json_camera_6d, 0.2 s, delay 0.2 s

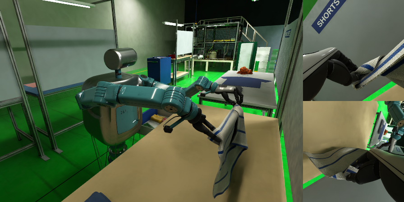R 234 133 585, 71 68 -20, 33 -7 94, 0, tips 16 39 125, 22 54 126, 4 49 126. L 463 17 877, 55 83 -3, -66 46 59, 0, tips 15 -39 124, 22 -53 126, 5 -54 124. Base. Camera 1435, -3 -94 -34
{"right": {"position": [0.234, 0.133, 0.585], "rotation": [-0.622, 0.733, 0.275, 0.334, -0.069, 0.940], "gripper": 0.000, "thumb": [0.016, 0.039, 0.125], "index": [0.022, 0.054, 0.126], "middle": [0.004, 0.049, 0.126]}, "left": {"position": [0.463, 0.017, 0.877], "rotation": [-0.507, 0.308, -0.805, -0.662, 0.460, 0.592], "gripper": 0.000, "thumb": [0.015, -0.039, 0.124], "index": [0.022, -0.053, 0.126], "middle": [0.005, -0.054, 0.124]}, "base": [0.000, 0.000, 0.000]}

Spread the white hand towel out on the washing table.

{"right": {"position": [0.227, 0.177, 0.605], "rotation": [-0.640, 0.708, 0.300, 0.338, -0.091, 0.937], "gripper": 0.000, "thumb": [0.020, 0.081, 0.102], "index": [0.019, 0.025, 0.112], "middle": [0.006, 0.034, 0.117]}, "left": {"position": [0.459, 0.062, 0.901], "rotation": [-0.488, 0.315, -0.814, -0.698, 0.419, 0.581], "gripper": 0.000, "thumb": [0.020, -0.076, 0.104], "index": [0.018, -0.024, 0.111], "middle": [0.005, -0.044, 0.119]}, "base": [0.000, 0.000, 0.000]}
